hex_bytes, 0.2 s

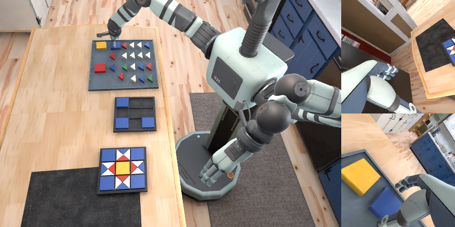R -247 977 1151, -1 100 -1, -18 1 98, 67, tips 13 0 105, 20 79 105, 5 79 105, -8 34 55. L 172 609 252, 1 100 0, 82 0 57, 81, tips 13 10 103, 18 -89 104, 3 -89 105, -11 -90 102. Base. Camera 1021, 7 82 56, 100 -8 0

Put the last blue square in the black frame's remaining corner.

7FC7FC7FF80B7F77E52B78008008008008008008008008008008008008008047FF800800800000800800800800800800800800800800800800800800800
